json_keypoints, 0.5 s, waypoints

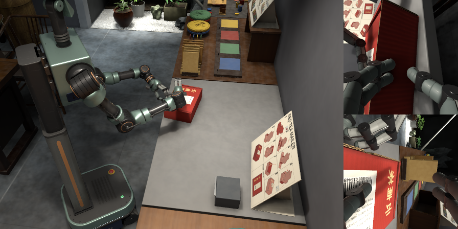R 631 -14 936, 42 82 -38, 14 36 92, 87, tips 0 -50 146, 12 53 147, -12 54 146. L 568 33 850, 25 -88 -42, -36 31 -88, 18, tips 0 18 145, 12 -16 147, -12 -18 148. Base. Camera -56 -1330 2054, 33 67 -67, 90 -45 -1
{"right": {"points": [580.2, -113.2, 981.9, 623.3, -33.5, 886.8, 638.0, 4.7, 985.2], "thumb": [0.0, -50.5, 145.8], "index": [11.5, 52.6, 146.5], "middle": [-11.5, 53.8, 146.2]}, "left": {"points": [538.3, 137.8, 899.9, 561.1, 38.6, 833.6, 574.7, 26.8, 866.6], "thumb": [0.0, 17.6, 145.4], "index": [11.5, -16.0, 146.8], "middle": [-11.5, -18.2, 147.8]}, "base": [0.0, 0.0, 0.000]}

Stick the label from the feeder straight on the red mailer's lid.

{"right": {"points": [567.1, -101.7, 976.2, 605.9, -22.9, 874.6, 623.6, 19.7, 986.0], "thumb": [0.0, -64.9, 144.3], "index": [11.5, 53.0, 146.5], "middle": [-11.5, 53.5, 146.2]}, "left": {"points": [540.1, 134.6, 901.5, 562.5, 36.3, 833.1, 577.9, 22.9, 870.8], "thumb": [0.0, 17.4, 144.9], "index": [11.5, -15.4, 146.4], "middle": [-11.5, -28.4, 149.4]}, "base": [-0.1, -0.6, 0.000]}
